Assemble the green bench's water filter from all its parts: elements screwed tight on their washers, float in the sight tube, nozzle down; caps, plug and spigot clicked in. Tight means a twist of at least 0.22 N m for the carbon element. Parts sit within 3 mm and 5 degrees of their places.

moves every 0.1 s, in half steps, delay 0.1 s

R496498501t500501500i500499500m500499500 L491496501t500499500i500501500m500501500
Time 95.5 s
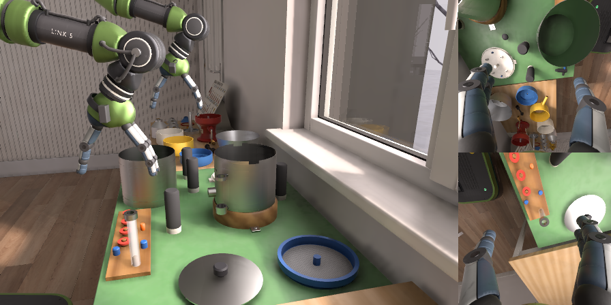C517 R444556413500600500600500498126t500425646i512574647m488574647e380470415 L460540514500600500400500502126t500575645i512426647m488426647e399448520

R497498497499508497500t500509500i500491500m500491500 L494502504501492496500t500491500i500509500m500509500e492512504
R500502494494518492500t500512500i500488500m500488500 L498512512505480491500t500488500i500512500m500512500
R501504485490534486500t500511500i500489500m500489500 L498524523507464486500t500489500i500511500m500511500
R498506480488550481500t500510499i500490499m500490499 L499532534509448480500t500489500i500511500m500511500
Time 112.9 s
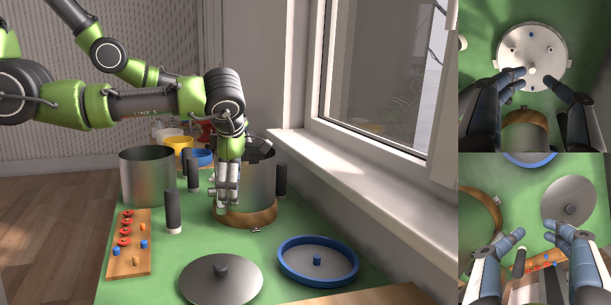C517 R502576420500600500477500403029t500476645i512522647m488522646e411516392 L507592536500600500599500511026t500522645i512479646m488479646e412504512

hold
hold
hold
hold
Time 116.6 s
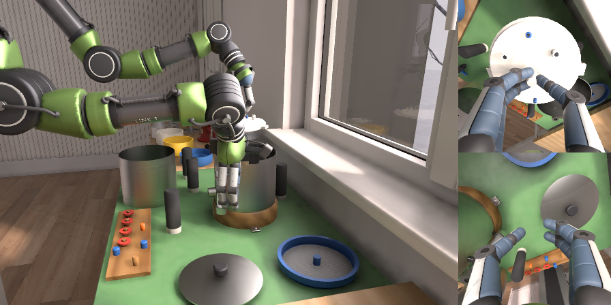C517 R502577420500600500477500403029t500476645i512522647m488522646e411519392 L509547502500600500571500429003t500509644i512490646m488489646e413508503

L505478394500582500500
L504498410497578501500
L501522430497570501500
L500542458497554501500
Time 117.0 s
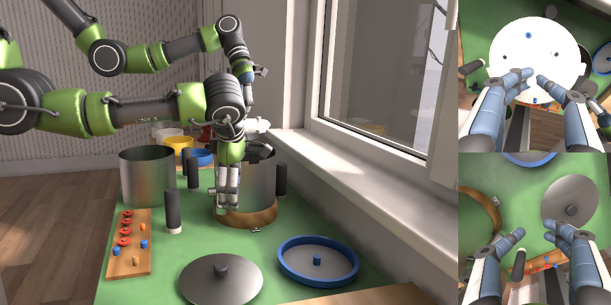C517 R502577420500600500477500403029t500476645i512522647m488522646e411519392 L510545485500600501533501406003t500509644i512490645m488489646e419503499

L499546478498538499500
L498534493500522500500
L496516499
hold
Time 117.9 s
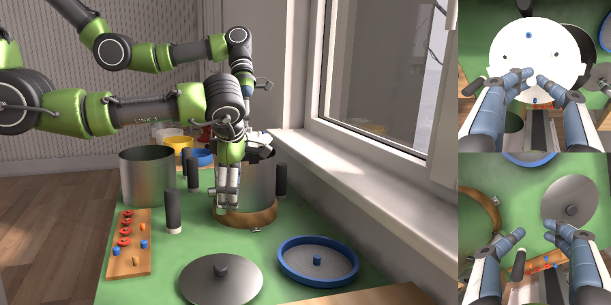C517 R502577420500600500477500403029t500476645i512522647m488522646e411519392 L510553481500600500511500401003t500509644i512490645m488489646e422501498

L502500446
L503500437500502500500
L503502444504506501500
L503502456510510501500
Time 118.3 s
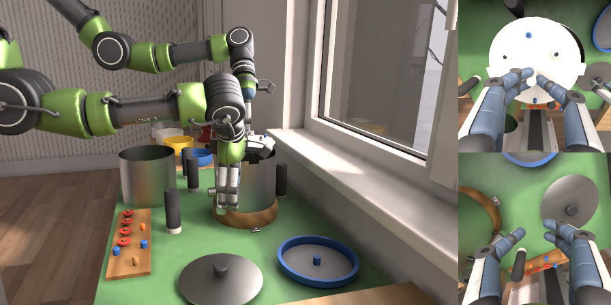C517 R502577420500600500477500403029t500476645i512522647m488522646e411519392 L511554472499600501510501401003t500509644i512490645m488489646e423499494

L501504473512512502500
L499502485510510501500
hold
L497496497
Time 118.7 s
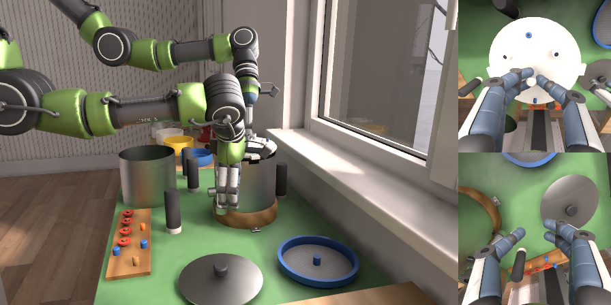C517 R502577420500600500477500403029t500476645i512522647m488522646e411519392 L512555469498600506505506400003t500509644i512490645m488489646e425497491

L496496499502502501500
hold
hold
hold
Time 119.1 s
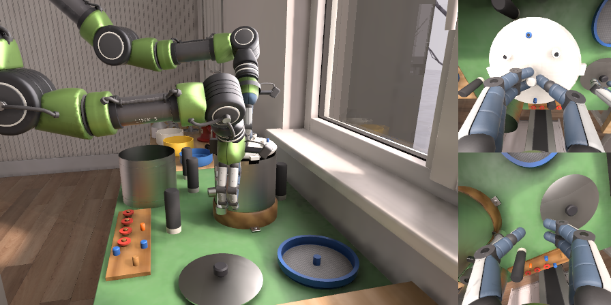C517 R502577420500600500477500403029t500476645i512522647m488522646e411519392 L512555468498600507504507400003t500509644i512490645m488489646e426497491

L497502503
L497506503
L497514503t500485492m500518491
L497516501
L497512501
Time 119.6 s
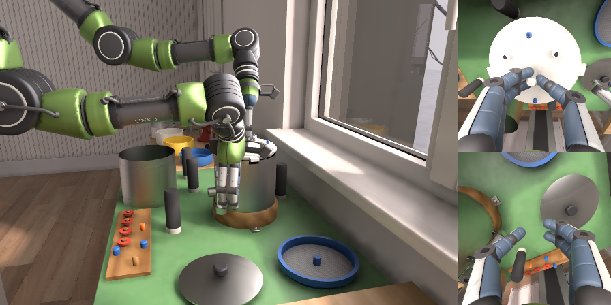C517 R502577420500600500477500403029t500476645i512522647m488522646e411519392 L512556468498600507504507400003t500509644i512490645m488489646e426497491

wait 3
L496500501t500492497i500507498m500509497
Lt500499500i500501500m500500501
Lt500501500i500499500m500499500
L496500501t500503500i500497500m500498500
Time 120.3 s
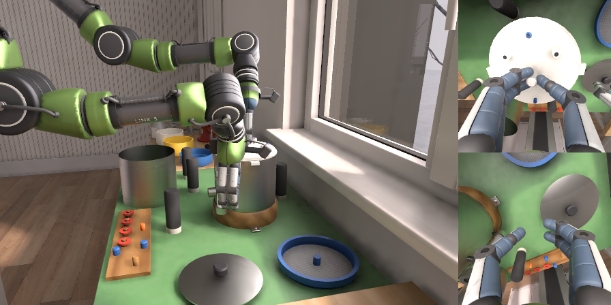C517 R502577420500600500477500403029t500476645i512522647m488522646e411519392 L512558469498600507504507400005t500511644i512490646m488488647e426496491

Lt500504499i500496499m500497499
Lt500509500i500491500m500492499
Lt500516501i500481501m500482500
Li500480500
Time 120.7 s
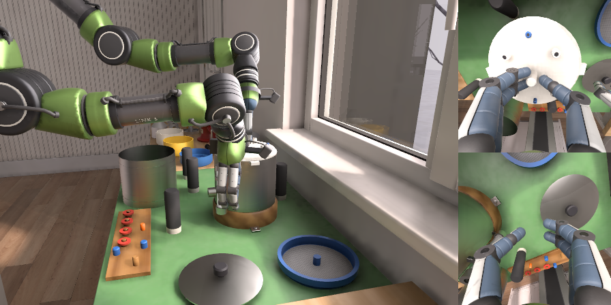C517 R502577420500600500477500403029t500476645i512522647m488522646e411519392 L512558468498600507504507400023t500520644i512480646m488479646e426497491

Lt500509501i500489500m500491500
Li500498500m500498500
Lt500502500
hold
L497484501t500501500
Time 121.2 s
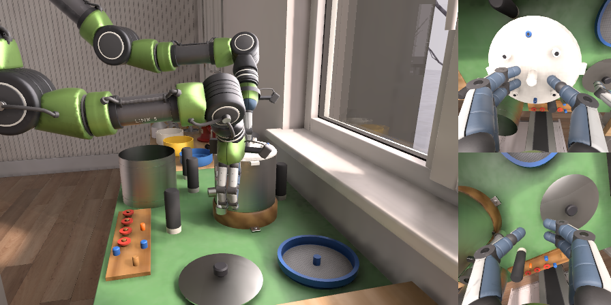C517 R502577420500600500477500403029t500476645i512522647m488522646e411519392 L512558469498600507504507400042t500529645i512470646m488471646e426497491

L497458501
L482444498500506500500
L455446495500516500500
L419468491499526502500
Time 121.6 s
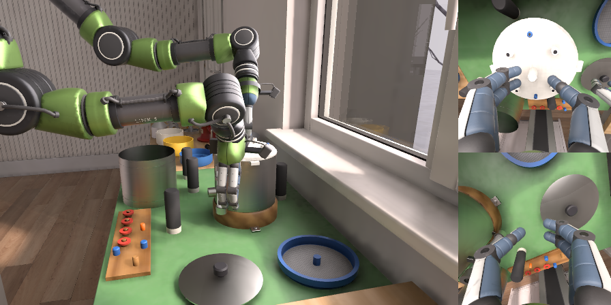C517 R502577420500600500477500403029t500476645i512522647m488522646e411519392 L511552468498600507502507400042t500530645i512471646m488471646e424498491

L390496487497532501500
L367520485497536501500
L357534484497538503500
L355540483497540503500
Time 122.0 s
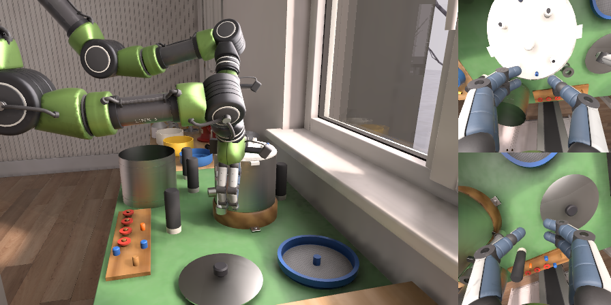C517 R502577420500600500477500403029t500476645i512522647m488522646e411519392 L494552466500600506485506401042t500530645i512471646m488471646e410510491

L356540481497540503500
L354540481496538501500
L354540483495534496500
L354540483494532494500
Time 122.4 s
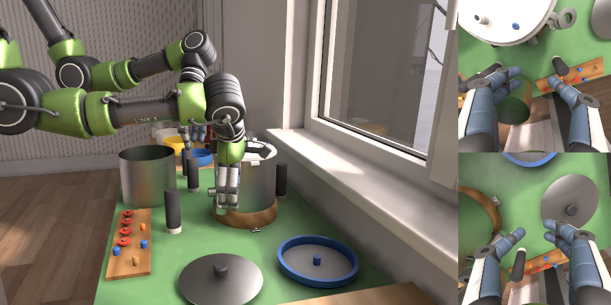C517 R502577420500600500477500403029t500476645i512522647m488522646e412519392 L471558463501600505464505407042t500530645i512471646m488471646e391519492

L353540485494530492500
L354540483494532494500
L355540483495534496500
L362542483495538496500
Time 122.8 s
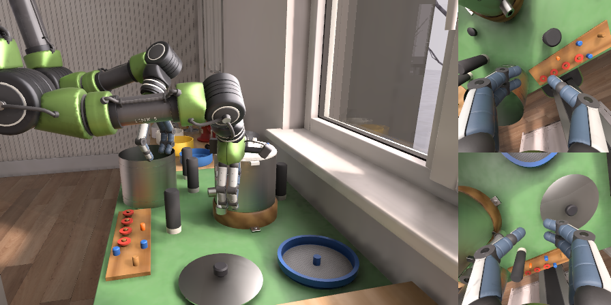C517 R502577420500600500477500403029t500476645i512522647m488522646e412519393 L451564460505600502451504413042t500530645i512471646m488471646e374523494

L371548487497542497500
L396566495500544500500
L428594507502542505500
L467614516505540510500
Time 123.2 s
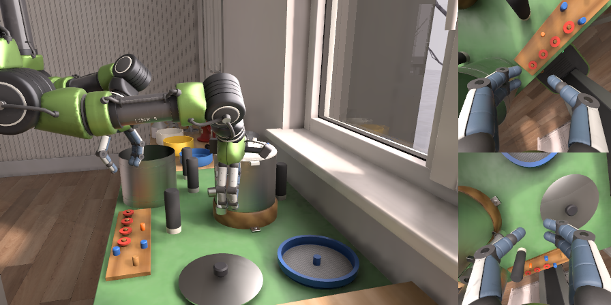C517 R502577420500600500477500403029t500476645i512522647m488522646e412519393 L429573458507600498430504428042t500530645i512471646m488471646e355525499

L500622523504536512500
L519610524504530512500
L522586522502522507500
L516558516501514504500
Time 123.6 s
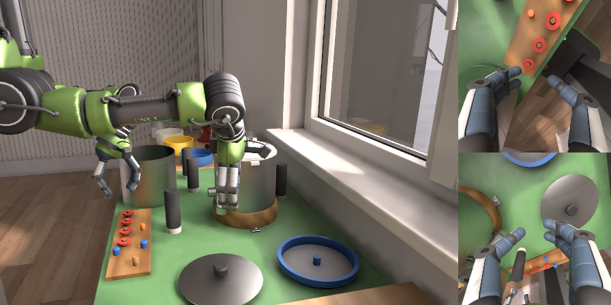C517 R502577420500600500477500403029t500476645i512522647m488522646e412519393 L427590461501600500419501442042t500530645i512471646m488471646e359525497

L507530509500508500500
hold
hold
hold
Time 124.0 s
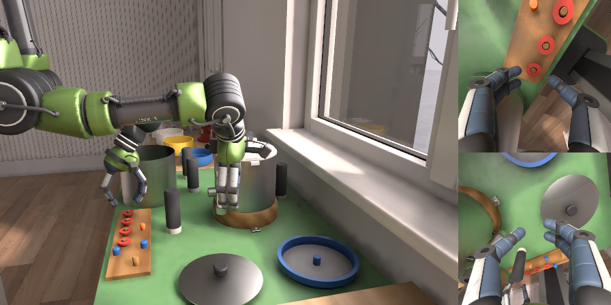C517 R502577420500600500477500403029t500476645i512522647m488522646e412519393 L430598463500600500415500447042t500530645i512471646m488471646e363525496

hold
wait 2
L498516499t500496500i500504500m500504500
L498532499
L498546499t500496500i500504500m500504500
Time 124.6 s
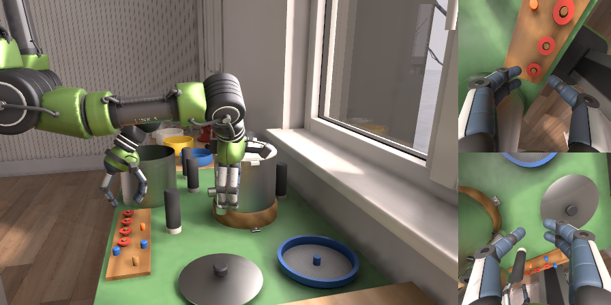C517 R502577420500600500477500403029t500476645i512522647m488522646e412519393 L430598463500600500415500447041t500529645i512472646m488471646e363525496

L499544497t500496500i500504500m500504500
L499532497t500496500i500504500m500504500
L498516499t500496500i500504500m500504500
Lt500496500i500504500m500504500
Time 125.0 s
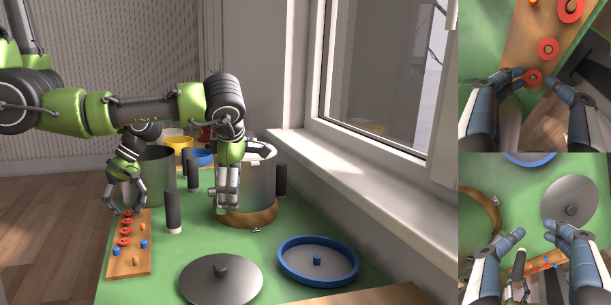C517 R502577420500600500477500403029t500476645i512522647m488522646e412519393 L430605462500600500415500447030t500524645i512477646m488477646e365525495

Lt500496500i500504500m500504500
Lt500496500i500504500m500504500
Lt500501500i500504500m500501500
Lt500498500i500501500m500501500
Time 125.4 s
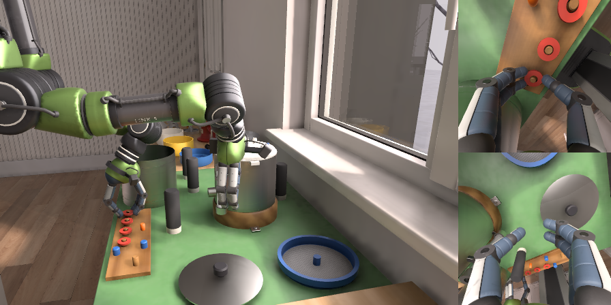C517 R502577420500600500477500403029t500476645i512522647m488522646e412519393 L430606463500600500415500447023t500520646i512481646m488480647e365524495

Lt500495498i500502499m500503499
Lt500492497i500503498m500505498
L498496499t500494498i500503499m500504499
L498476499i500505499m500505499
L500448500500496500500t500495499
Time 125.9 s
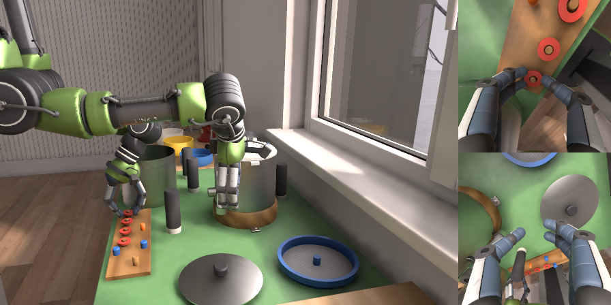C517 R502577420500600500477500403029t500476645i512522647m488522646e412519393 L430606463500600500415500447021t500519645i512481646m488481646e365525495

L506416502499488496500
L515394505501480492500t500494498
L537384509500470489500t500493498m500506498
L561384513498462487500t500492498i500506498
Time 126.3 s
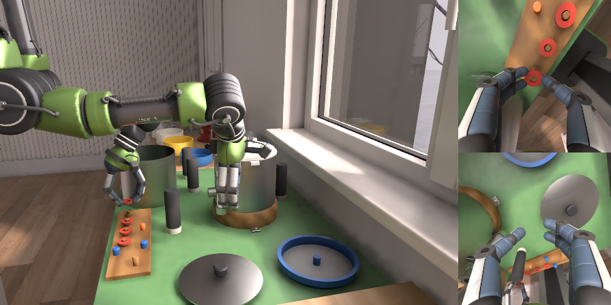C517 R502577420500600500477500403029t500476645i512522647m488522646e412519393 L431595463502600500418501443021t500519645i512481646m488481647e362525496

L585388517497456484500m500507498
L599396520496456486500
L607406521497456490500
L615416523498458495500
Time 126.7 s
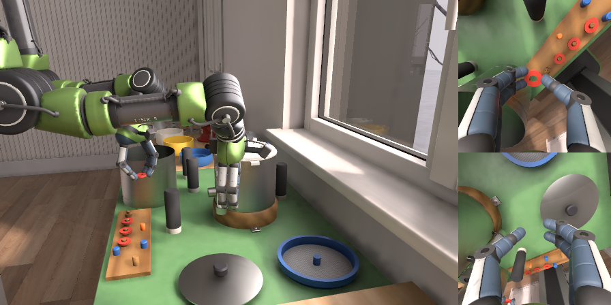C517 R502577420500600500477500403029t500476645i512522647m488522646e412519393 L442577465509600500433506426020t500518645i512481646m488481646e365525496

L623428524500460500500
L629438524502462507500
L636444524504466512500
L638448525505466515500
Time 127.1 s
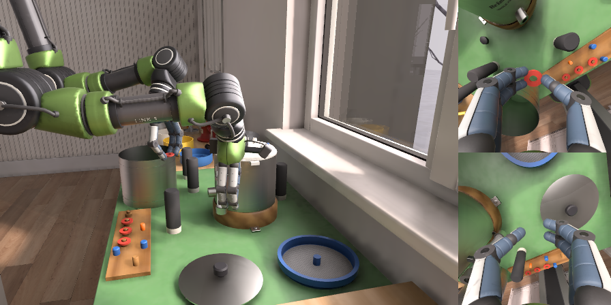C517 R502577420500600500477500403029t500476645i512522647m488522646e412519393 L462565469510599502451506413020t500519645i512482646m488481646e380522494

L639450525502466511500
L637452527500462506500
L637452527497458501500
L636452529498456499500
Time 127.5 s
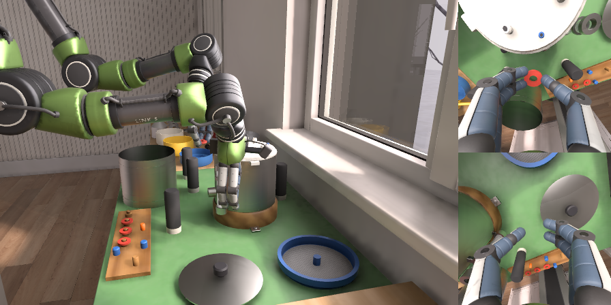C517 R502577420500600500477500403029t500476645i512522647m488522646e412519393 L487556474501600504471504404020t500518645i512482646m488481646e408511494

L636450529496456499500
L634456528496456499500
L617478524494460498500
L591508519494464498500
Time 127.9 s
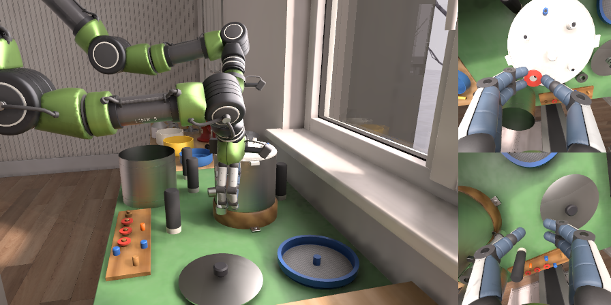C517 R502577420500600500477500403029t500476645i512522647m488522646e411519392 L509549478499600503495503400020t500518645i512482646m488481646e426497496

L556534511496472499500
L525544507497480497500
L506536502499488497500
hold
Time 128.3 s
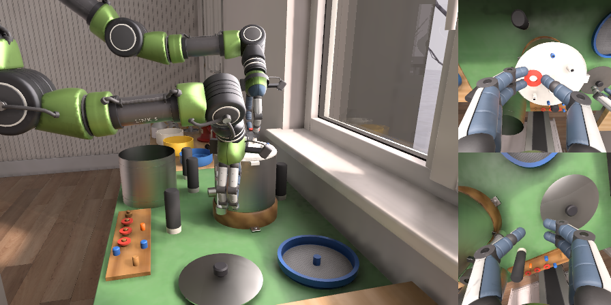C517 R502577420500600500477500403029t500476645i512522647m488522646e411519392 L519553480499600500510501400020t500518645i512482646m488481646e431491497

hold
hold
hold
hold
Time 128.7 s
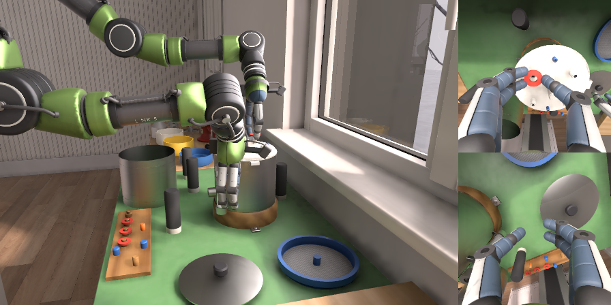C517 R502577420500600500477500403029t500476645i512522647m488522646e411519392 L519556480500600500512500401020t500518645i512482646m488481646e430492497

L497510501499502502500
L497520501
hold
L497510501499500502500
hold
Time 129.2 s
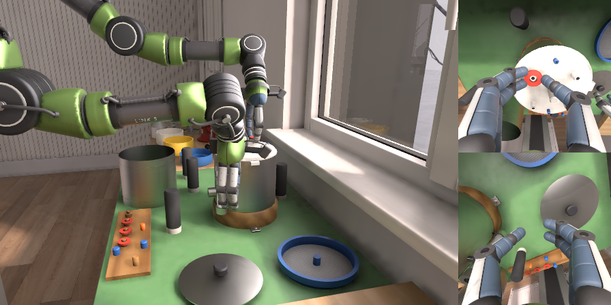C517 R502577420500600500477500403029t500476645i512522647m488522646e411519392 L519558480499600500511500401020t500518645i512482646m488481646e432490497

hold
hold
hold
L498504499503500497500t500496499i500503499m500503499
L496508499508500496500t500499500i500501500m500501500
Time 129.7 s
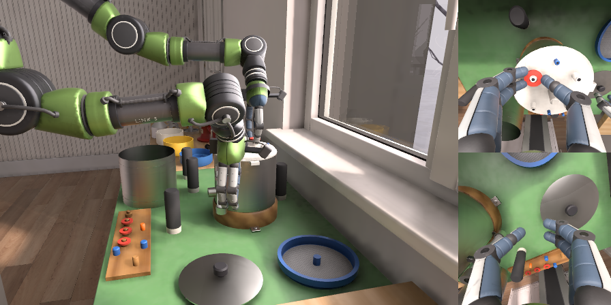C517 R502577420500600500477500403029t500476645i512522647m488522646e411519392 L519559480498600500512500401020t500519645i512482646m488481646e432490498

L496508499t500501500i500498500m500498500
Lt500503500i500497500m500497500
L497502501t500504500i500496500m500496500
L497498501t500510500i500492500m500492500
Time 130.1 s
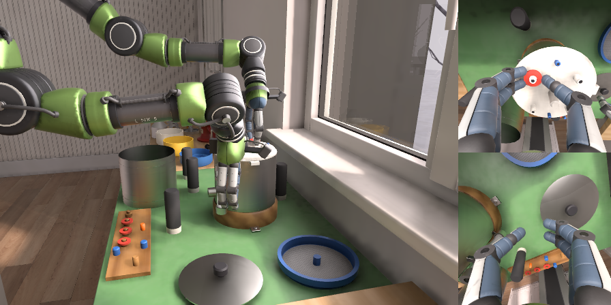C517 R502577420500600500477500403029t500476645i512522647m488522646e411519392 L519560480500600503512503401024t500520645i512479646m488478647e431491497

L496476501t500513500i500492500m500492500
L492448499500502500500t500513501i500495500m500495500
L476418496500508500500t500505500
L453408490500516500500t500499500
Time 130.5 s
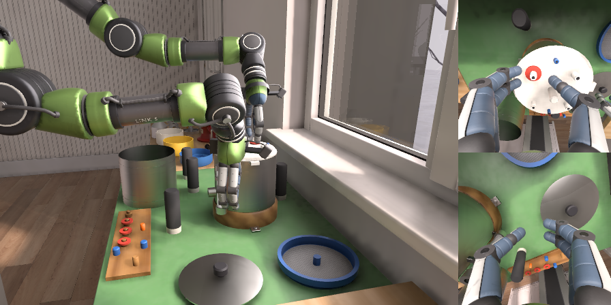C517 R502577420500600500477500403029t500476645i512522647m488522646e411519392 L519554480500600503510503401045t500533645i512471647m488471647e430493497

L420440480500526500500
L395482474499532502500
L376520467499536502500
L368538465499538502500
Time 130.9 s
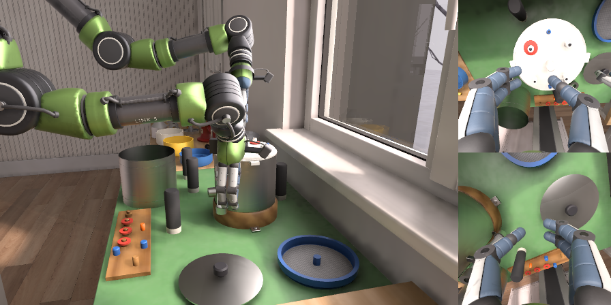C517 R502577420500600500477500403029t500476645i512522647m488522646e411519392 L505548476501600503495503400042t500531645i512471647m488471647e419503495

L365544463499538502500
L363544463499538502500
L361546462499536504500
L363546463499536502500
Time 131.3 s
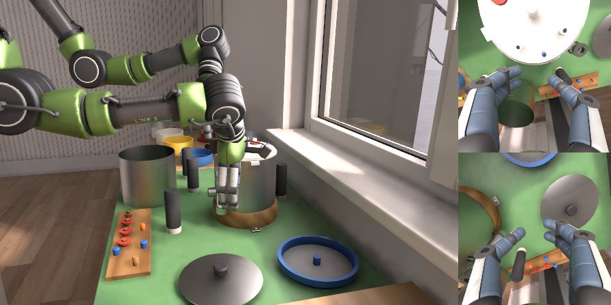C517 R502577420500600500477500403029t500476645i512522647m488522646e412519392 L483555470501600502474503403042t500530645i512471647m488471647e402514493

L363546463498534499500
L365548463497534497500
L368554460497534497500
L372562460498536499500
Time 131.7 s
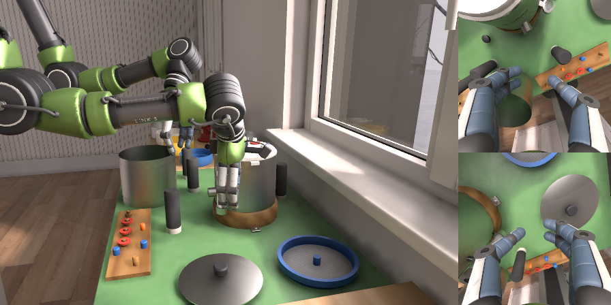C517 R502577420500600500477500403029t500476645i512522647m488522646e412519392 L464561464503600501459502409042t500530645i512471647m488471647e388520493

L382572457499536504500
L391582455500536506500
L398592454500534506500
L406600454501532504500
